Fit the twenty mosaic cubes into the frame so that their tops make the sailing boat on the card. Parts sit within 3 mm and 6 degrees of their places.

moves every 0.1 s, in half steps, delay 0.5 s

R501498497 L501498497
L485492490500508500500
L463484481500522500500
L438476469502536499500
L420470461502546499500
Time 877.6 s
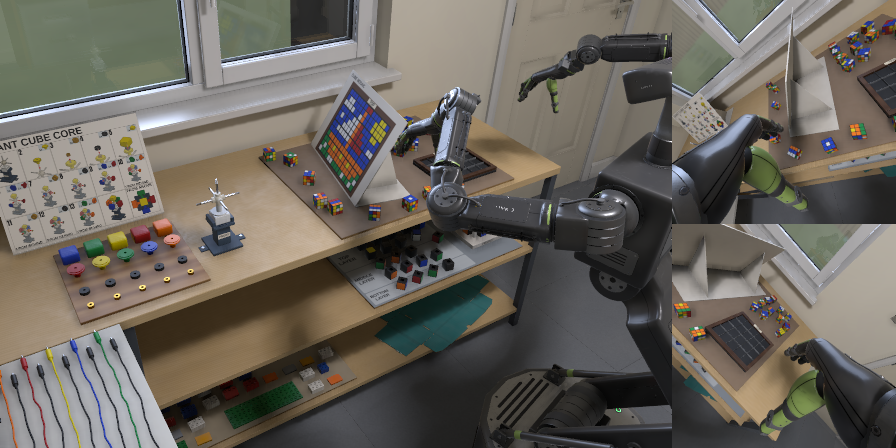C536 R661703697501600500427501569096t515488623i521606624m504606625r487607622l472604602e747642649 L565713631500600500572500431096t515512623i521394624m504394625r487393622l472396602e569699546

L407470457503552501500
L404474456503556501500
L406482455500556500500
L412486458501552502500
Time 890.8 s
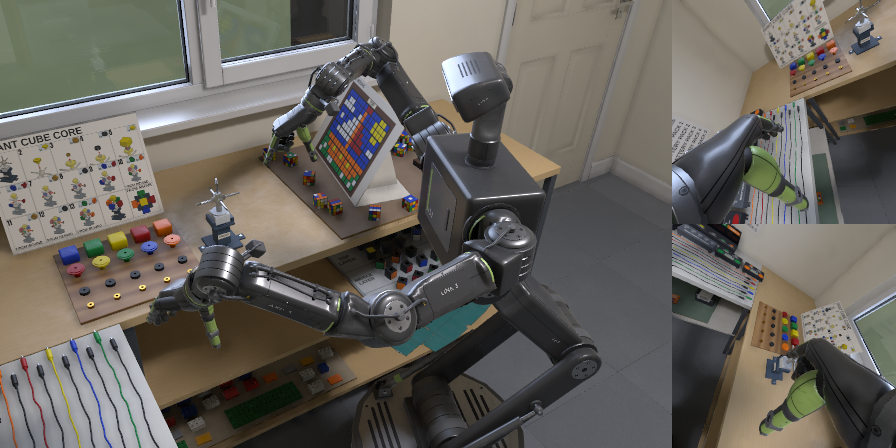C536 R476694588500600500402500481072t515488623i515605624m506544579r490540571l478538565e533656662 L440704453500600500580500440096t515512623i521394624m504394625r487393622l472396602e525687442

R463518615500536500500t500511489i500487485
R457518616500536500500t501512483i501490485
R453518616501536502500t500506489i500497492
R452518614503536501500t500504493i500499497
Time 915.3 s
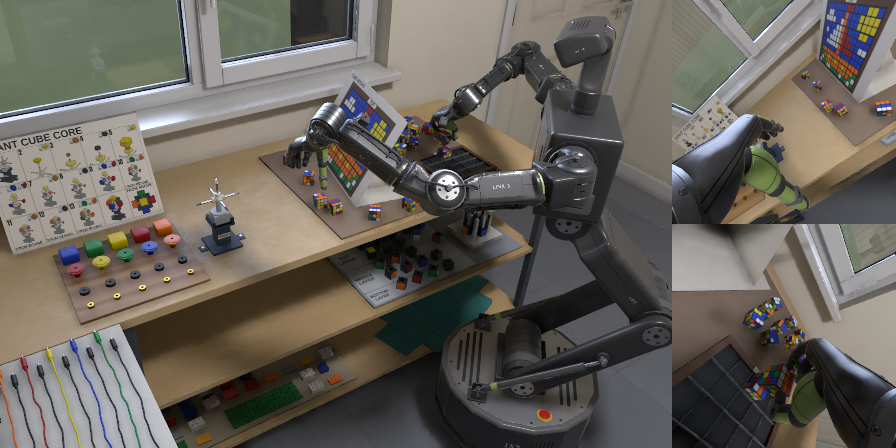C536 R601747722525594522437499578019t517523607i518569608m506545563r490543556l478542551e659683744 L491704588500600500547500412096t515512623i521394624m504394625r487393622l472396602e563687543

hold
hold
hold
hold
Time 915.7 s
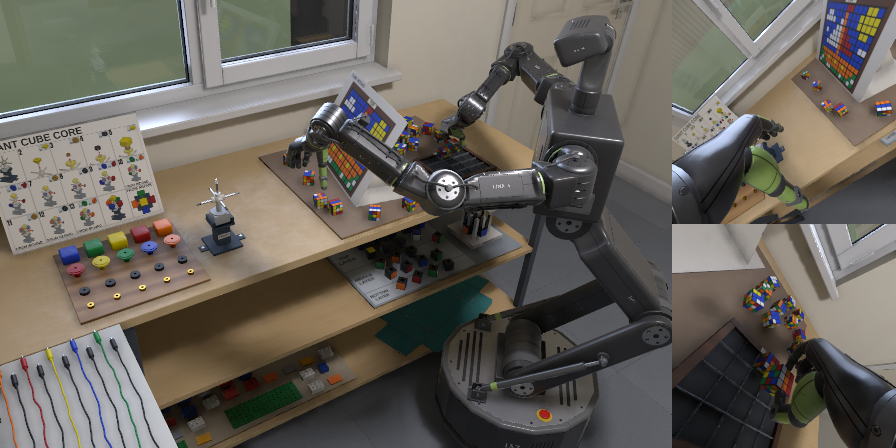C536 R606750717529594518448500585019t517523607i518569608m506545563r490543556l478542551e654684743 L491704588500600500547500412096t515512623i521394624m504394625r487393622l472396602e563687542

R501498502
hold
R502498499
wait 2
R503504496498500501500
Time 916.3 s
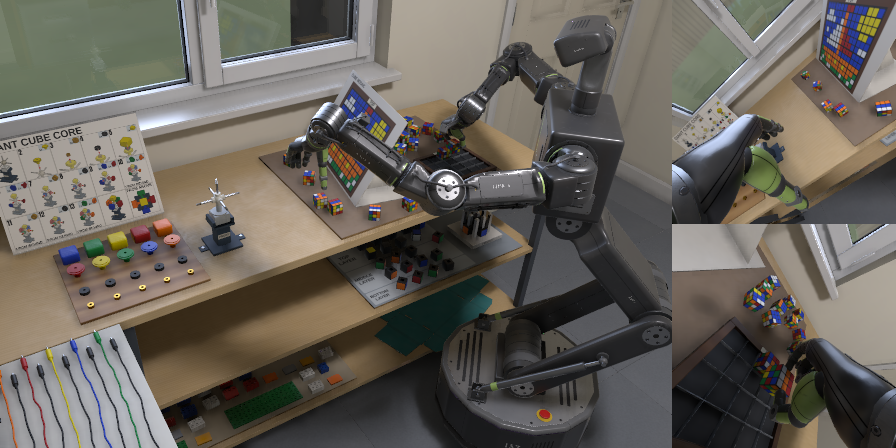C536 R606750717529594519448500585019t517523607i518569608m506545563r490543556l478542551e653684743 L491704588500600500547500412096t515512623i521394624m504394625r487393622l472396602e563687542

R504512495
R503520496497498499500
R501526497
R502526499
R502526499
R502520499
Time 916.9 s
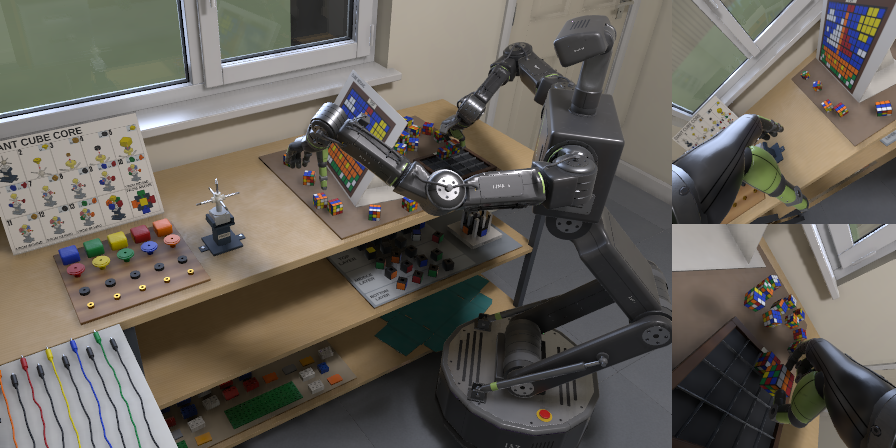C536 R606751717529594518448500585019t517523607i518569608m506545563r490543556l478542551e654684743 L491704588500600500547500412096t515512623i521394624m504394625r487393622l472396602e563687542

R502512499
R501504497
hold
R502502499500500500500
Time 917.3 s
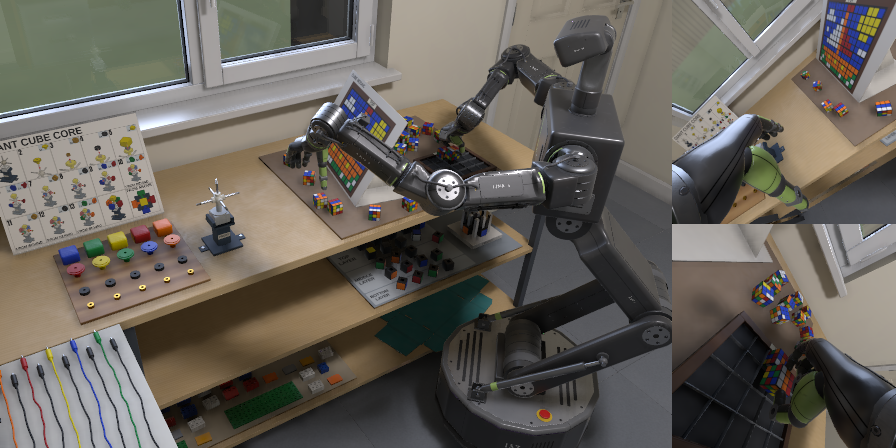C536 R606757717530594517447501585019t517523607i518569608m506545563r490543556l478542551e653686743 L491704588500600500547500412096t515512623i521394624m504394625r487393622l472396602e563687542

hold
Rt499509497i501489497
R502502499t500504499i501495499
R502504499t500499500i501500500
